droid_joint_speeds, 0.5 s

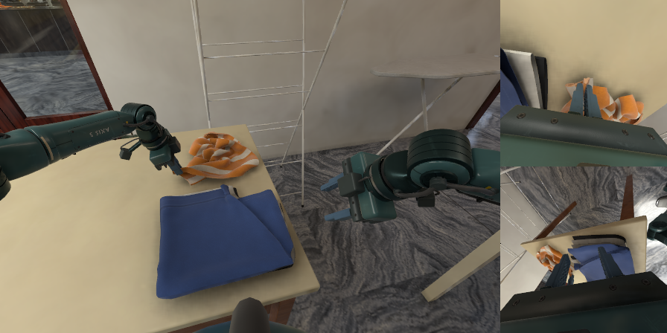R joints 74 65 -75 132 -109 66 -26, 417 -165 298, 40 35 -85, -91 1 -42, 53. L joints 84 32 -96 59 -84 64 -52, 632 222 201, 19 -20 -96, 96 24 14, 4. Torso joints 381. Base. Head 0 40. Camera 114 0 649, 76 0 -64, 0 -100 0

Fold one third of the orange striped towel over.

[0.00, 0.00, 0.00, 0.00, 0.00, 0.00, 0.00, 0.52, 0.00, 0.04, 0.00, 0.02, -0.01, -0.02, -0.02, 0.99, 0.000, 0.000, 0.000, 0.000, 0.00, 0.00]
